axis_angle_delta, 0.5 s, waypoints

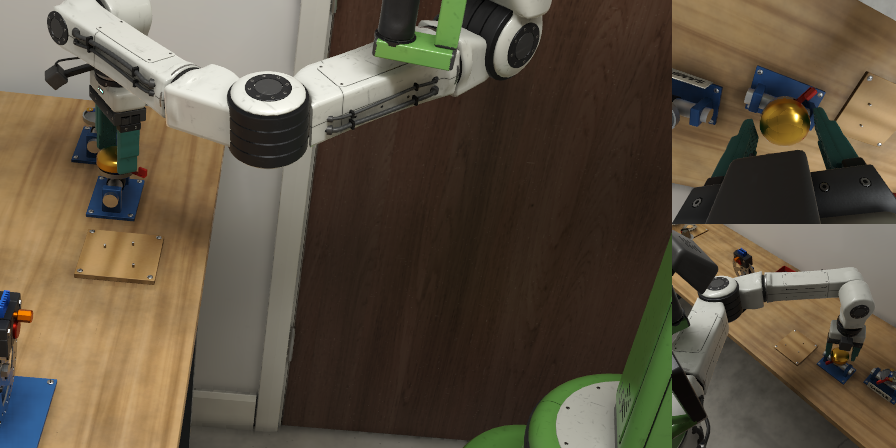R 834 80 84, 0 0 -100, -69 73 0, 66. Camera 340 1433 936, 9 -83 -55, -97 -19 12

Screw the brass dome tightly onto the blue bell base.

position: 0.0 0.0 0.0; rotation: 0.00 0.00 1.00 62.2
